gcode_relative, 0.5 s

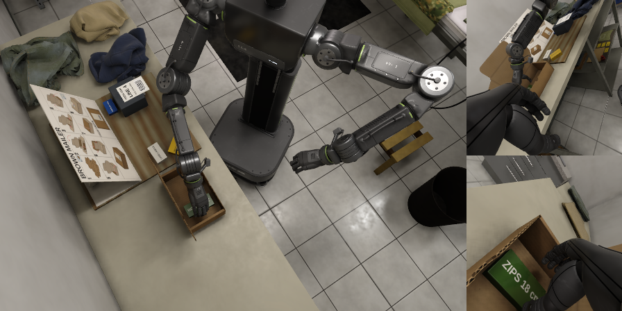R 618 28 879, 21 -13 -97, 51 86 0, 60, tips 13 3 104, 18 75 106, 3 76 105, -11 76 103, -23 77 91. L 351 300 1036, 0 -1 -100, -47 88 0, 30, tips 13 -18 104, 18 -61 106, 3 -61 105, -10 -61 102, -23 -63 92. Base. Camera 840 242 2189, -32 -14 -94, -47 88 3

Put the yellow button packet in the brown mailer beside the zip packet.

T1 G91 G1 X-43.4 Y-49.1 Z54.3 A-1.0 B-3.2 C10.7 S66.6
T1 M100 (thumb) 0.0 -3.4 0.0
T1 M100 (index) 0.1 3.9 0.0
T1 M100 (middle) 0.0 3.1 0.0
T1 M100 (ring) 0.0 3.0 0.0
T1 M100 (little) -0.2 2.5 -1.1
T2 G91 G1 X0.0 Y0.0 Z0.0 A0.0 B0.0 C0.0 S30.0
